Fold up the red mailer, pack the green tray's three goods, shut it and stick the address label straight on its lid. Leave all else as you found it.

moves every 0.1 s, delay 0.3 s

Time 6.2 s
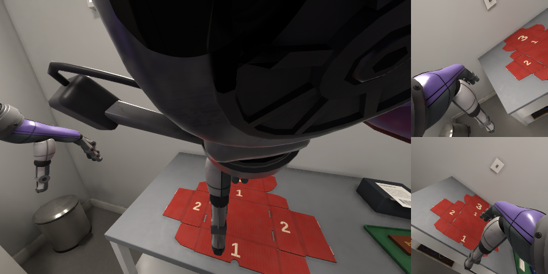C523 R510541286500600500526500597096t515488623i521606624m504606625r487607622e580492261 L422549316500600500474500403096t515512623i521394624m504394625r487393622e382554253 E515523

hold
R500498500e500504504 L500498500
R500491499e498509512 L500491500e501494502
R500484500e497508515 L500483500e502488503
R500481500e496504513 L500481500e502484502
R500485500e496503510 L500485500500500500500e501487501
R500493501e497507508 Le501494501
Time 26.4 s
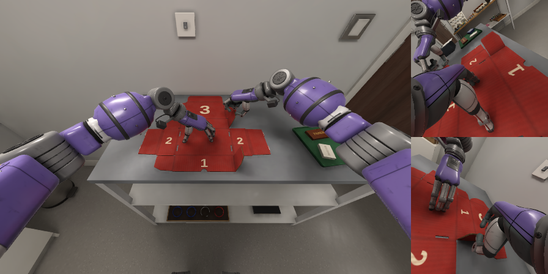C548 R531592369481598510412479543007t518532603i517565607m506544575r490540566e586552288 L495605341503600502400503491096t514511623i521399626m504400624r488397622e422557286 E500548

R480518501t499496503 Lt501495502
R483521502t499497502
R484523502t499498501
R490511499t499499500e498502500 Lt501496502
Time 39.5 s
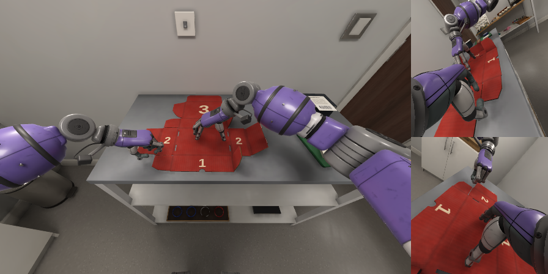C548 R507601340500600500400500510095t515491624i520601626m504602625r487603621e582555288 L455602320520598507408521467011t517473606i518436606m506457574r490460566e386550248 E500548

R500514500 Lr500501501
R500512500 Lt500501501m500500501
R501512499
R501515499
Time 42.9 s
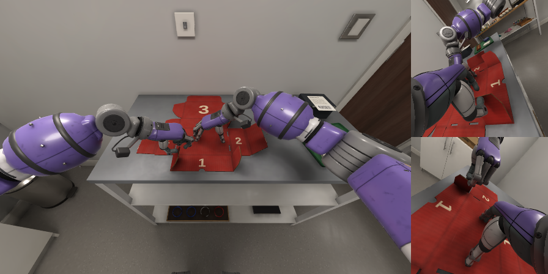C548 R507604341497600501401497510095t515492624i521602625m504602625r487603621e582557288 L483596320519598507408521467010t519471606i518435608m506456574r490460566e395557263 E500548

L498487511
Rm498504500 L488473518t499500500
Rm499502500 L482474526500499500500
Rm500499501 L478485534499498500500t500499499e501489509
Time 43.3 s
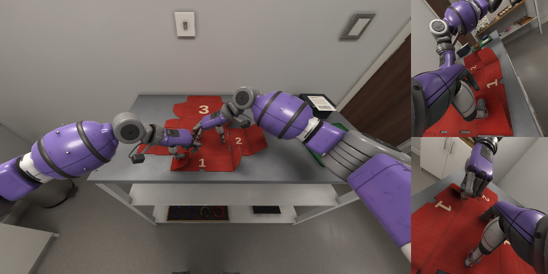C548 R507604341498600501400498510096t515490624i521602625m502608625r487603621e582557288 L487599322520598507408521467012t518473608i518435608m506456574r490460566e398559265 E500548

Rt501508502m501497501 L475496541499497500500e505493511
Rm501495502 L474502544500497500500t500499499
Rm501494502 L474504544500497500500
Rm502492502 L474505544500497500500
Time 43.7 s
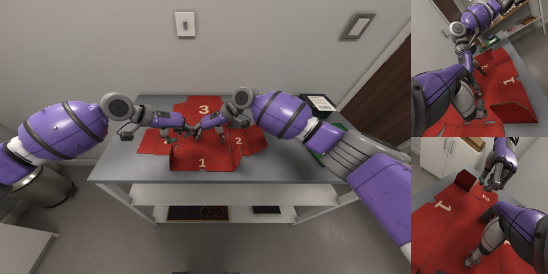C548 R507604341498600501401498510096t515490624i521602625m502610624r487603621e582557288 L479591333519598507408521465012t517473607i518435608m506456574r490460566e398555268 E500548

Rt500508501m502491502 L474505544500497500500
Rt500507501m502489502 L474506545500497501500
Rt499507501m502488502 L474507545501497501500
Rm502487502 L476516536501497501500
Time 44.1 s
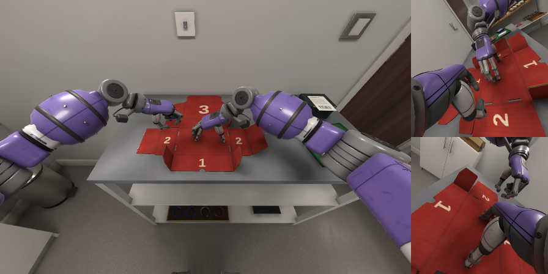C548 R507604341498600501401498510096t516489623i521602625m502610624r487603621e582557288 L467593353520598508410521461011t517472607i518435608m506456574r490460566e406555276 E500548

Rm502486502 L479531524
Ri500501499m503484503 L485532512
R503517498m503483503 L493519505500499500500
Rm503482503
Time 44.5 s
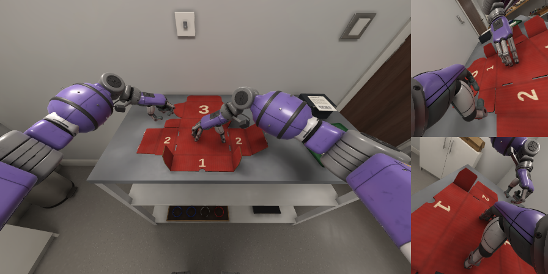C548 R507604341498600501401498510096t516488623i521602625m503609624r487603621e582557288 L457599367519598509411521459011t517472607i518435608m506456574r490460566e416554284 E500548

Rm503481503 L500502502
Rt498508501m502482502
Ri500503498m502482502
Ri500504498m502483503 L500504501
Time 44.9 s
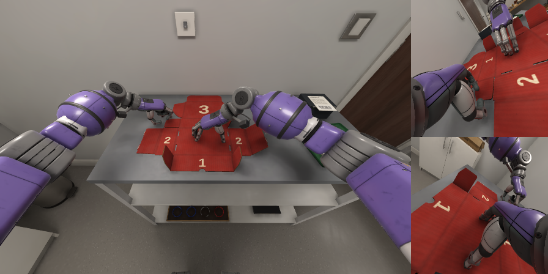C548 R507604342497600501401497510096t516488623i521600626m504606624r487603621e582557288 L455604369519598509412521458011t517472607i518435608m506456574r490460566e418556285 E500548

Rt497507501i500505497 L501508501
Rt497507501i500507497 L502511501
Ri500508496 L502512502
R503518498498499497500i500503499m501485502 L503510502
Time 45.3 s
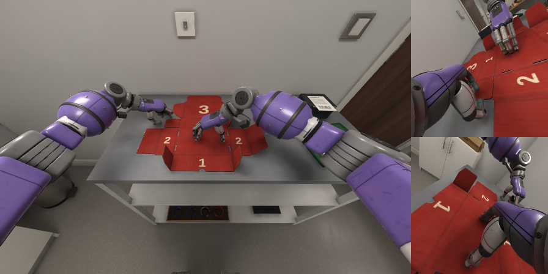C548 R507604342497600501401497510096t516490623i521600626m505602625r487603621e582557288 L455605369519598509412521458011t517472607i518435608m506456574r490460566e419556285 E500548

Ri500501500 L506506501
Ri500499500 L508504501
Rt497507501 L509504501
L508499501t501499500e498497500
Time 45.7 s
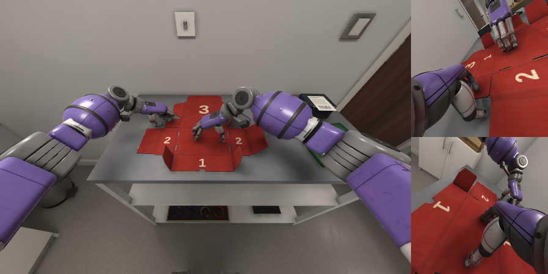C548 R506604342497600502401497510096t516490623i521603625m505602625r487603621e582557288 L456608369519598510412521458012t517472607i518435608m506456574r490460566e420557285 E500548

Rt496507501m501486502 L508489501
L511480502
Rm500488503 L514476501t503497498
L518478501
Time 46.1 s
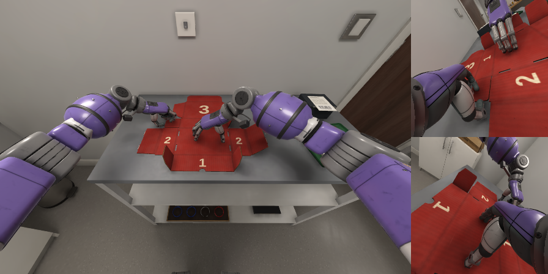C548 R507604342497600502401497510096t515490623i521602625m505601625r487603621e582557288 L458607369518598509412520458013t516474608i518435608m506456574r490460566e420557285 E500548

R504518497m500492503 L519482501t503496498
Rt499506501m501495502 L521486501
Rt500506501m501496502 L524489501
Rm501497502 L527493501t502497500
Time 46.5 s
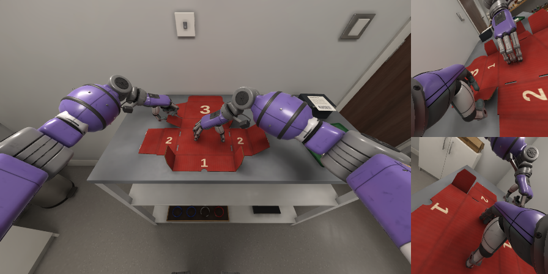C548 R507604342496600502401496510093t512491623i521602625m504596626r487603621e582557288 L464596369519598510412521458012t517473606i518435608m506456574r490460566e418553286 E500548

Rt501505501m501499502 L527498501
Rt502505501m501500502 L526503501
Rm501501502 L526508501t500502503
Rt503505501m501502502 L523514501t500504503
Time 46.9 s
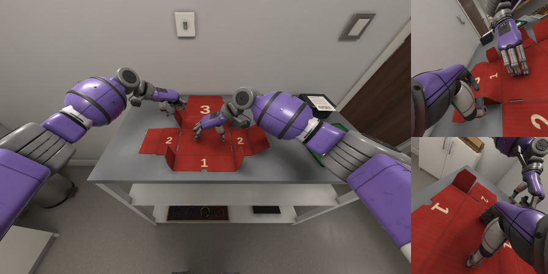C548 R507604342497600502401497510093t512491623i521602625m504597626r487603621e582557288 L474592369519598509412521458008t519468604i518435608m506456574r490460566e420552287 E500548

Rm501503502 L519520501
Rt503504501m501504502 L517521501t499503502e510506502
Rt503504501m501505502 L516522501t499502501
Rt504504501m500505502 L509510499t499502501
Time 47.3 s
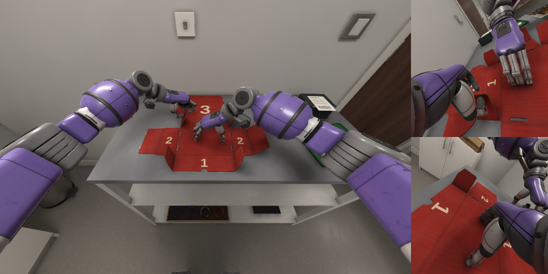C548 R507604342497600502401497510093t513492623i521602625m504597626r487603621e582557288 L483596368519598509412521458010t519471606i518435608m506456574r490460566e425555289 E500548

Rm500506501 L498488493
Rm500507501 L485473488500501500500t499501500
Rt504503501m500508501 L476474485500502500500
R501519497t505503501m500509501 L468485484499504500500t500499500
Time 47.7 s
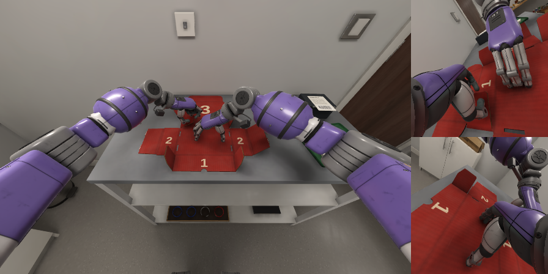C548 R507604342497600502401497510093t513492623i521602625m505598626r487603621e582557288 L487599367519598509412521458012t518473607i518435608m506456574r490460566e425556288 E500548

Rm500510501 L460496482499506500500t500499500
Rt505503501 L455503482499507500500t500499499e472499481
Rt505502501m499511500 L454505482499507500500e474498481
Rt505502501m499511500 L454505482499507500500e477498481
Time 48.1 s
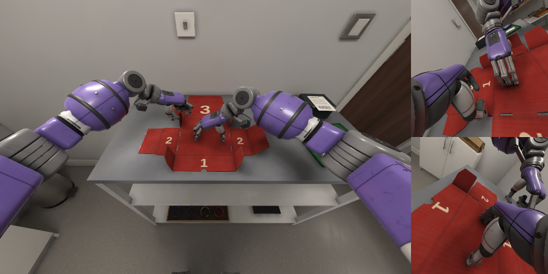C548 R507604342497600502401497510092t514493623i521602625m505599626r487603621e582557288 L474591359519598508410521463012t517473607i518435608m506456574r490460566e413554282 E500548

Rt506502501m499512500 L454505482500507500500e479498481
L455506483500507500500e482498483
Rm499513499 L456508483499507500500e485498485
Rt506501500 L460518486499506500500
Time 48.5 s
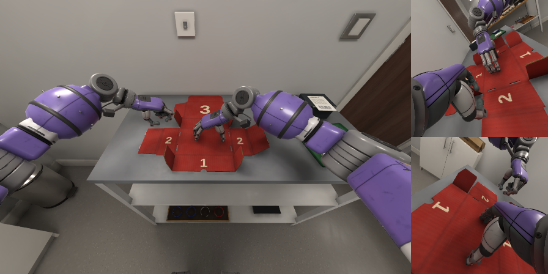C548 R507604342498600502400498510092t514494624i521602625m505600626r487603621e582557288 L455593350520598507406521472011t517472606i518435608m506456574r490460566e402553274 E500548

Rm498513499 L469531492499504500500
L481532497
Rt507502501 L493516501
Rt507502501m499505500
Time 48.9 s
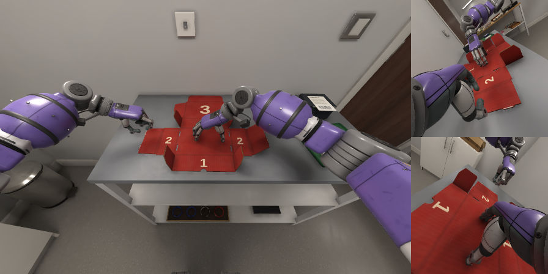C548 R507604342498600502400498509095t514493624i521602625m504605625r487603621e582557288 L439598344520598505404521480011t517472606i518435608m506456574r490460566e398553269 E500548

Rm499504500 L500501502
Rm499503500
Rm499502500 L501504501
Rm499501501 L503507501
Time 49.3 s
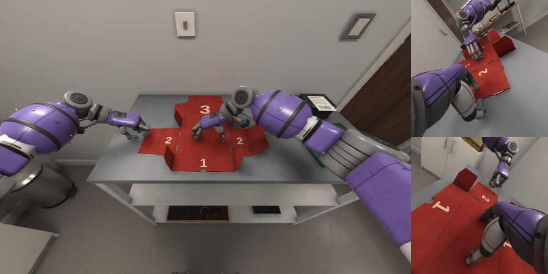C548 R507604342499600502400498509096t515493624i521602625m504607625r487603621e581557288 L436604344520598504404521480011t517472606i518435608m506456574r490460566e399556268 E500548

Rm499500501 L505511501
Rt507502500 L506512502
Rm500499502 L507510502
Rm500498502 L508505501
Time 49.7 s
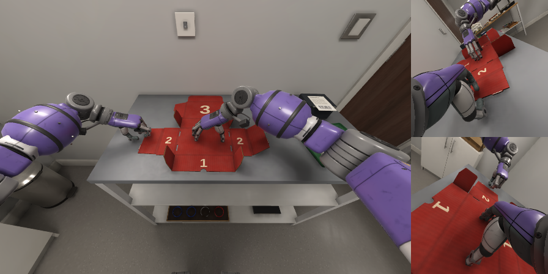C548 R507604342499600502400499509096t515493624i521602625m504607624r487603621e581557288 L437606344520598504404521480011t517472606i518435608m506456574r490460566e400557268 E500548

Rm500497502 L510504500
Rt508502500m500496502 L511504501
Rm500495502 L511499501t501499500
Rm500494502 L511489501
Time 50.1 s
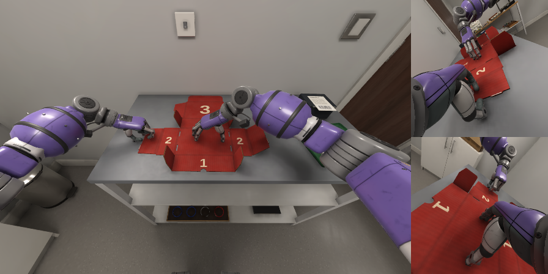C548 R507604342499600502400498509096t515493623i521602625m504607625r487603621e581557288 L440608344520598505404520480012t517472606i518435608m506456574r490460566e401558269 E500548

L513480501
Rm499494502 L517476501t502495497e496491502
Rt506504501m499494503 L521479501t502493496e498492503
Rt503505501 L523484501t502493496e500495503
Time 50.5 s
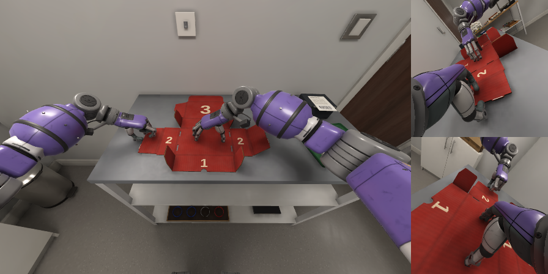C548 R507604342498600502400498509096t517491623i521602625m504605625r487603621e582557288 L442603344519598504404520480015t516476609i518435608m506456574r490460566e400556269 E500548

Rt501505501 L525488501t502493497
Rt500506501m498501502 L529494501t502493498
L530500501
Rt499506501m499502502 L529506501
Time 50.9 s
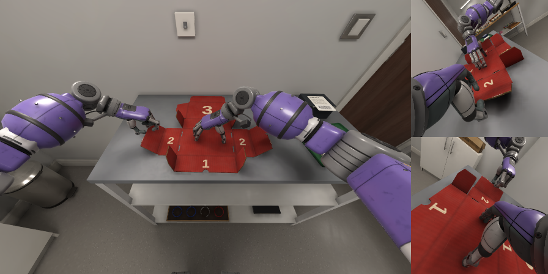C548 R507604342497600502400497509096t519489623i521602625m505599625r487603621e582557288 L450594344520598505404520480012t517473604i518435608m506456574r490460566e399553270 E500548

Rt499506501m499502502 L520504501t501500504
Rt498506501m499503502 L504495501t500503505
Rt497506501 L492484502t500505505
Rt496506501m498504502 L486477502t499505503
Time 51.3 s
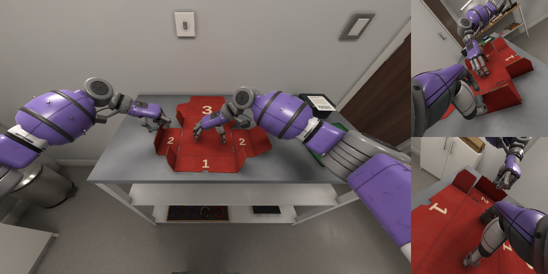C548 R507604342497600502400497509096t519490623i521602625m504600625r487603621e582557288 L461593344520598505404520480004t519465602i518435608m506456574r490460566e401554272 E500548

Rm498505502 L488481502t499504501
Rt496506501 L494492502
Rt495506501m498506502
hold
